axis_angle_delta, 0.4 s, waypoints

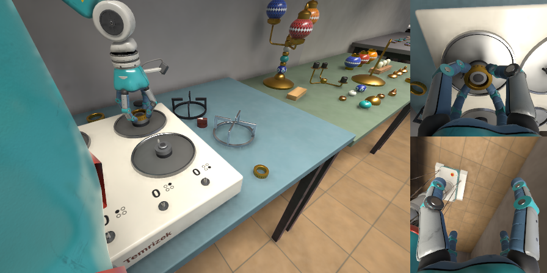R 303 -369 347, 1 1 -100, -49 -87 -1, 126, tips 0 -73 123, 72 0 123, 0 72 123, -72 0 123. L 252 514 94, 0 0 -100, 64 -77 0, 39, tips 0 25 122, 26 0 122, 0 -27 122, -26 0 122. Base. Head 52 38. Camera 129 68 343, 49 62 -61, 78 -62 0

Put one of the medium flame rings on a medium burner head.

right position: 0.0 0.0 0.0
left position: -0.1 0.0 -0.1; gripper: 4.7; thumb: 0.0 0.5 0.1; index: 0.5 0.0 0.1; middle: 0.0 -0.5 0.1; ring: -0.5 0.0 0.1
base: 0.0 0.0 0.0
head: -0.1 0.0
